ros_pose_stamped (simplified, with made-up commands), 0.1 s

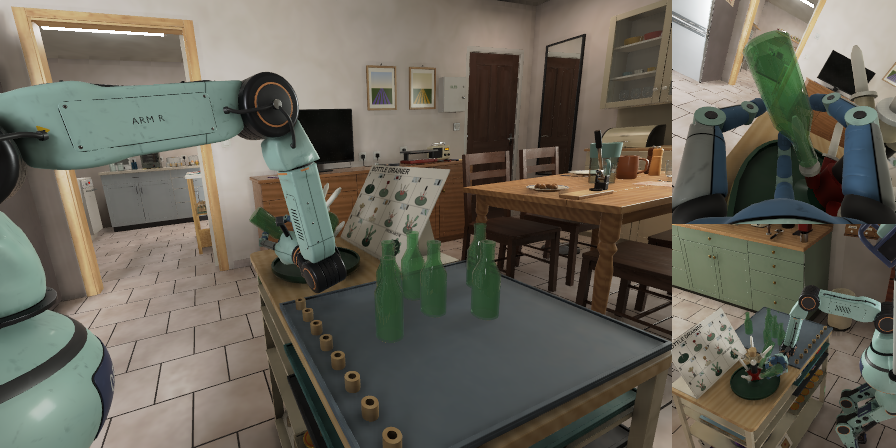R 468 256 118, 9 99 14, 99 -8 -7, 50, tips 0 -30 145, 34 20 147, -25 15 146. Base. Camera 70 -529 344, 59 77 -23, 78 -62 -6
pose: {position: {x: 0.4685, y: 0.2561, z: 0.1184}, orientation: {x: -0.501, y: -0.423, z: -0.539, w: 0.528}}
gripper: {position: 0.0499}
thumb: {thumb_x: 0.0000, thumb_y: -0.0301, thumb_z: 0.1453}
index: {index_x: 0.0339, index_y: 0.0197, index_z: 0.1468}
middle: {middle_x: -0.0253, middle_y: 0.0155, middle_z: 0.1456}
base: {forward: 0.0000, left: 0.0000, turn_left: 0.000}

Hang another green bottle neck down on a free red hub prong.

pose: {position: {x: 0.4726, y: 0.2550, z: 0.1141}, orientation: {x: -0.503, y: -0.422, z: -0.540, w: 0.527}}
gripper: {position: 0.0346}
thumb: {thumb_x: 0.0010, thumb_y: -0.0234, thumb_z: 0.1434}
index: {index_x: 0.0121, index_y: 0.0081, index_z: 0.1393}
middle: {middle_x: -0.0135, middle_y: 0.0158, middle_z: 0.1423}
